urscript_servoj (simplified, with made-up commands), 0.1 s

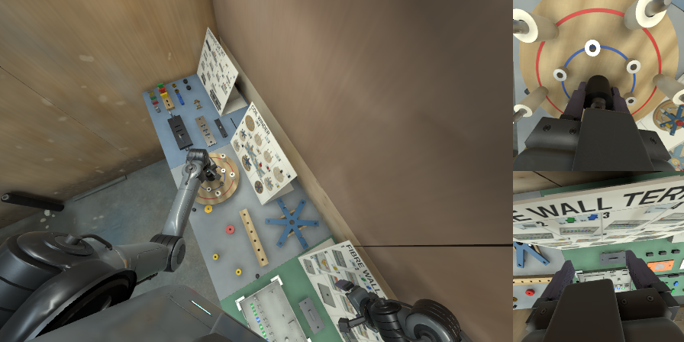R joints 37 77 -80 132 -63 -35 165, 221 -325 227, 0 0 -100, -50 -87 0, 94. L joints 0 0 23 83 2 -82 43, 393 397 77, 0 0 -100, 93 -36 0, 43. Torso joints 681. Base. Head 29 68. Camera 210 28 969, 33 18 -93, 48 -88 0
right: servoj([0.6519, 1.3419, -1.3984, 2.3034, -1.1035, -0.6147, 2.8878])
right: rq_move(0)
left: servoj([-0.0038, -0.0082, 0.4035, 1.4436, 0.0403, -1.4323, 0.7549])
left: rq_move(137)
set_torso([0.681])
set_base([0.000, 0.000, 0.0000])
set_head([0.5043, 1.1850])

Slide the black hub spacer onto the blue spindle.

left: servoj([-0.0031, -0.0079, 0.4039, 1.4405, 0.0402, -1.4298, 0.7547])
left: rq_move(86)
set_head([0.5019, 1.1849])
